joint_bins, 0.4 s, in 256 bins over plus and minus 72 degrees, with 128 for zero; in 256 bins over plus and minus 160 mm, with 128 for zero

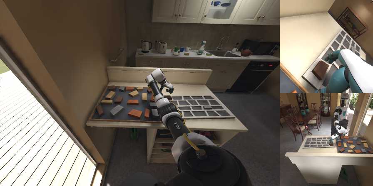R joints 49 36 51 -14 -103 84, 453 -649 962, 0 0 -100, -43 -90 0, 83, tips 15 -3 124, 24 96 126, 7 96 126, -10 40 66, -21 40 59. Torso joints 348. Base. Head -38 36. Camera 78 -60 1463, 62 -49 -61, -61 -79 2

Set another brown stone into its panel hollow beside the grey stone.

123 111 149 120 128 109 221 128 128 128 128 128 128 128 128 128 128 128 128 128 128 128 128 128 128 128 128 128
